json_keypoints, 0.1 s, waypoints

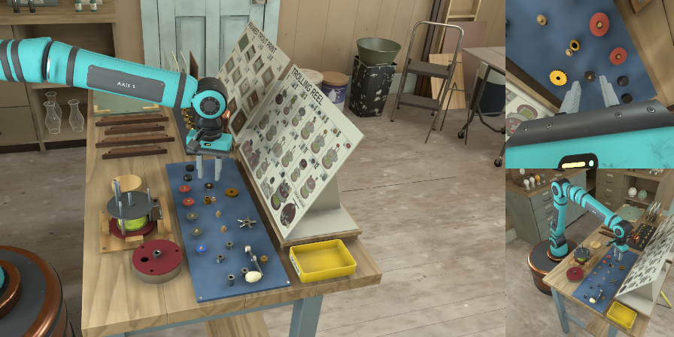R 667 -379 48, 0 0 -100, -70 72 0, 35. Camera 113 -1252 742, 53 65 -54, 80 -60 6
{"arm": {"points": [667.3, -379.1, 167.6, 686.4, -398.8, 47.6, 647.7, -359.1, 47.7]}}

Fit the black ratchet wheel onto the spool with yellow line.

{"arm": {"points": [667.5, -379.1, 165.1, 686.1, -398.9, 45.0, 647.5, -359.1, 45.2]}}
